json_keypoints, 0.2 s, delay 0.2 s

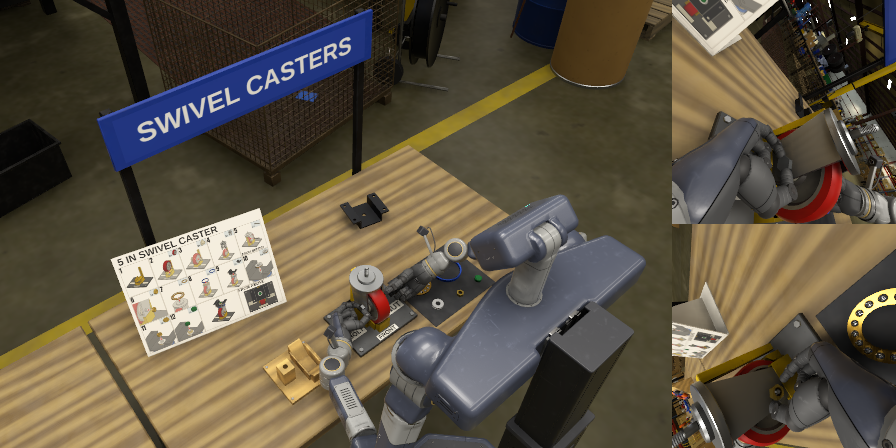R 448 -50 78, 1 100 0, 48 0 -88, 16, tips 15 25 124, 15 68 125, 7 43 70, -9 40 61, -22 39 55. L 449 31 76, 0 -100 0, -96 0 27, 7, tips 17 -31 107, 19 -61 108, 6 -45 63, -10 -43 56, -22 -42 51. Base. Camera -301 733 1472, 54 -44 -72, -63 -77 -1
{"right": {"points": [447.8, -169.7, 77.3, 439.8, -49.7, 93.6, 457.1, -49.7, 61.8], "thumb": [14.6, 24.6, 124.0], "index": [15.4, 68.4, 124.9], "middle": [6.7, 43.3, 69.5], "ring": [-9.4, 39.6, 61.1], "little": [-21.7, 39.3, 55.4]}, "left": {"points": [449.6, 151.3, 75.9, 436.3, 31.4, 79.5, 461.8, 31.3, 72.3], "thumb": [17.4, -31.3, 106.7], "index": [18.6, -61.0, 108.1], "middle": [6.3, -44.7, 63.0], "ring": [-10.2, -42.6, 55.9], "little": [-21.9, -41.8, 50.6]}, "base": [0.0, 0.0, 0.000]}

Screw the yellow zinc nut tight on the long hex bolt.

{"right": {"points": [447.2, -168.9, 77.0, 434.4, -48.7, 83.2, 462.9, -49.1, 69.8], "thumb": [15.6, 28.5, 124.0], "index": [15.4, 65.6, 124.9], "middle": [5.7, 43.7, 74.8], "ring": [-10.4, 40.0, 65.9], "little": [-20.8, 38.6, 60.0]}, "left": {"points": [449.6, 150.4, 76.1, 439.4, 30.5, 78.8, 458.6, 30.4, 73.3], "thumb": [16.9, -35.4, 104.5], "index": [19.1, -53.7, 104.3], "middle": [6.3, -44.8, 63.1], "ring": [-10.6, -42.2, 56.5], "little": [-21.5, -41.9, 50.5]}}
